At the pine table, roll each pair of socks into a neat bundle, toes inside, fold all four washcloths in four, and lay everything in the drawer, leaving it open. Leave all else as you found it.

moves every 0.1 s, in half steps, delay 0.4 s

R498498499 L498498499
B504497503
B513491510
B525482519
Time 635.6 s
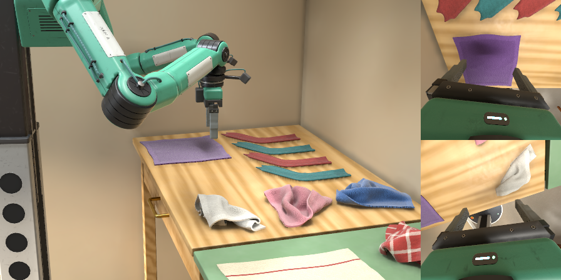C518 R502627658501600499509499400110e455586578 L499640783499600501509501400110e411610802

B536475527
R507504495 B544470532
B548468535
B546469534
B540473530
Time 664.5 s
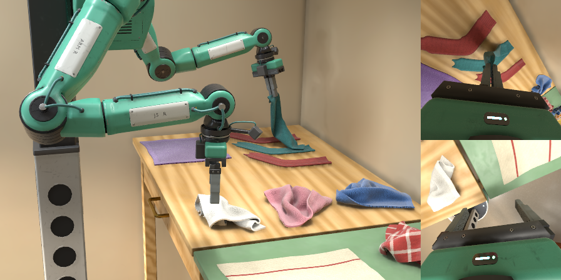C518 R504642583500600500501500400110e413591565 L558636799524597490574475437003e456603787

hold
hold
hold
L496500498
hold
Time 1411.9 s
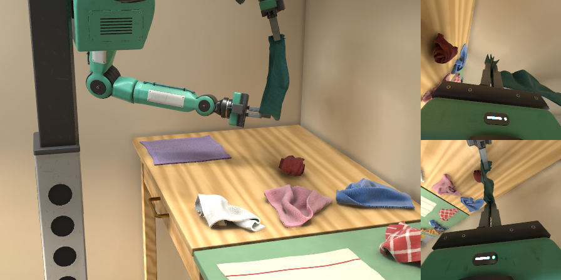C518 R555576745525597494522501598004e546511656 L552638742597511478516404523004e408615773

R495500497501500503500 L498498499531502494500
R496500498 L499498497532502492500
R497500496 L497500496532504492500
R495500497 L499498497531504494500
R495502497 L498498499531504494500
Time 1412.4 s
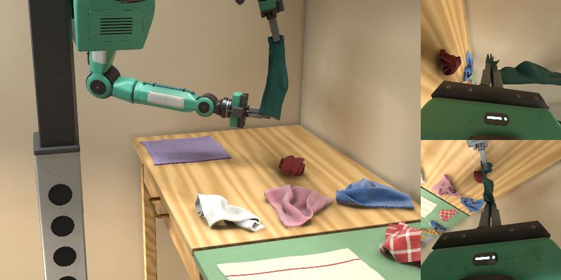C518 R554576745525597494522501598004e546511656 L552638742597511478510401497004e408615772

L499498497529502493500
R496500498 L499498497519502494500
hold
hold
hold
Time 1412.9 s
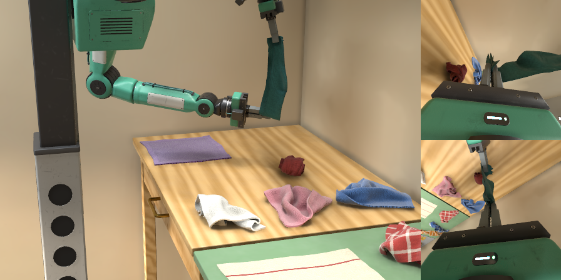C518 R554577745524597494522501598004e546512656 L552639742597511478503405469004e408616772

hold
R497496496
R498494495
hold
hold
hold
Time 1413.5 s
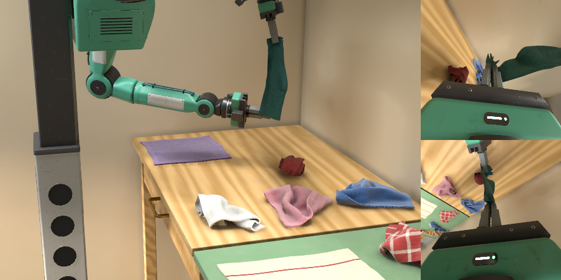C518 R553578746524597494522501598004e546512656 L552638742597510478502407465004e408616772

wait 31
R499500497501500503500 L497500496515500497500
R499502497503500504500 L497500496530502495500
R497502496 L497500496535502494500
R497502496 L499498497534504491500
R496502498 L498500499534504491500
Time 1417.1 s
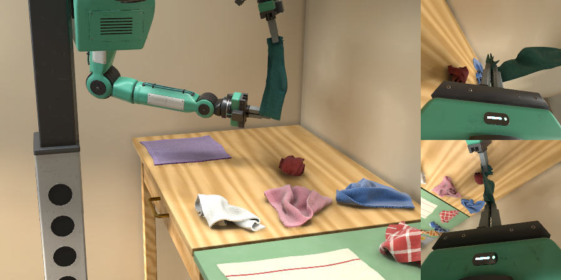C518 R553577745524597494522501598004e547513656 L552638742597510478501407463004e408616771

R496502498501500503500 L498498499534504491500
R496504498 L498498499533504493500
R499504497 L499498497535504494500
R497502496 L499498497536502492500
R497502496 L497500496534502491500
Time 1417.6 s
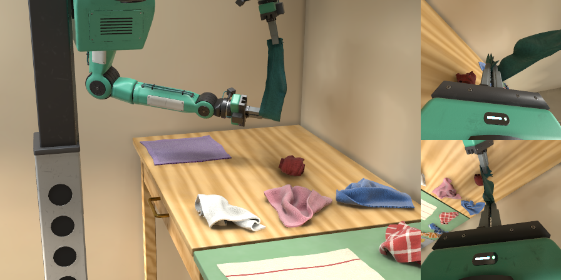C518 R553579745522597495522500598004e547514656 L552639742597510478494423437004e408616771

R497502496 L497500496533504493500
R497502496501498503500 L499498497533504493500
R497502496 L499498497534504491500
R499502497 L499498497534504491500
R497502496500500500500 L499498497534504491500
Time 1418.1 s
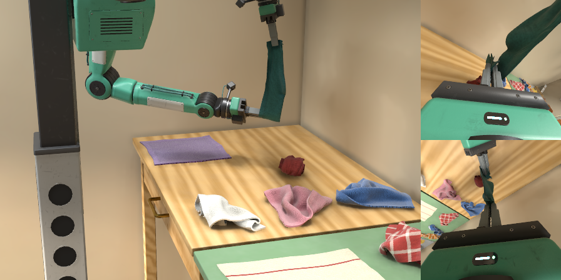C518 R553580745521598495522500597004e547515656 L551639742597511479487447416004e408616771

R496502498 L498498499536502492500
R496502498501500503500 L496500498535502494500
L497498496533504493500
R499500497 L499498497534504491500
R499500497502500501500 L499500497534504491500
